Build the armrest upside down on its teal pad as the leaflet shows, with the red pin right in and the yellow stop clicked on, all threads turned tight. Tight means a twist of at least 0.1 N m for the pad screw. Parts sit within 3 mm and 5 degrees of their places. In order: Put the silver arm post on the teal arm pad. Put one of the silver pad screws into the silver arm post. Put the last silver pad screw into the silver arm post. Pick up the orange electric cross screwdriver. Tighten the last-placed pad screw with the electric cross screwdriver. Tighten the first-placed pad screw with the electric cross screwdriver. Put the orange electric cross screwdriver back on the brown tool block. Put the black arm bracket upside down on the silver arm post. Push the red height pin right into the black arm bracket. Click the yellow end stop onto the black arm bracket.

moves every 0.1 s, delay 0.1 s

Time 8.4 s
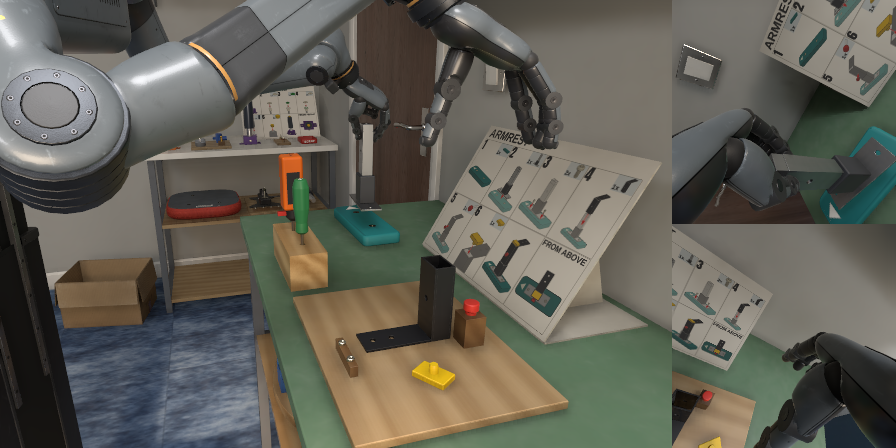C518 R542520386500600500600500505096t517487622i529606624m506607625r482607621e453513336 L517541533489591541402498479018t517470623i525436625m506436625r487458557e411511517

L499516517500491500500
L499512507500496500500
L499506501
L499501499501500500500
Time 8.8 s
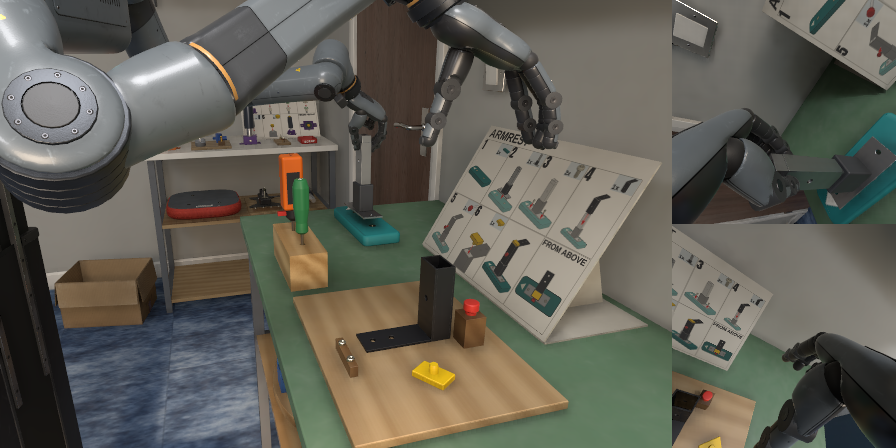C518 R542520386500600500600500505096t517487622i529606624m506607625r482607621e453513337 L517547538486591540405498470018t517470623i525436625m506436625r487458557e412513515

hold
hold
hold
hold
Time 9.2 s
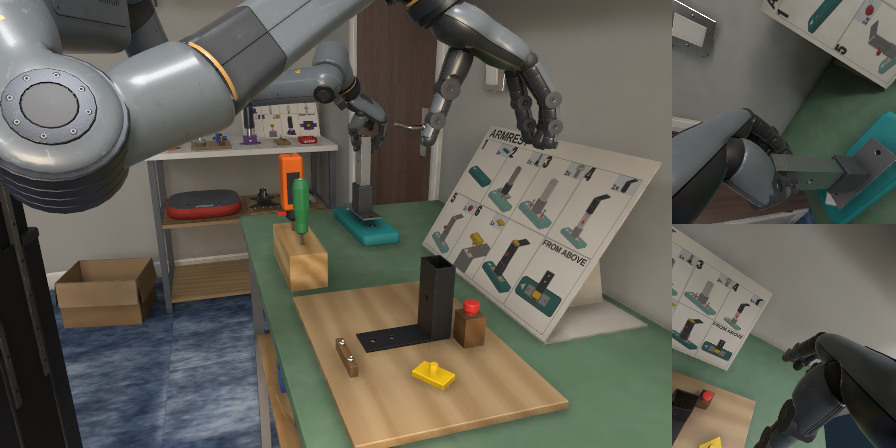C518 R542520386500600500600500505096t517487622i529606624m506607625r482607621e453513337 L516547538486590540405498470018t517470623i525436625m506436625r487458557e412513515

L502503501
L504508502
L503510501501500500500
L502509500
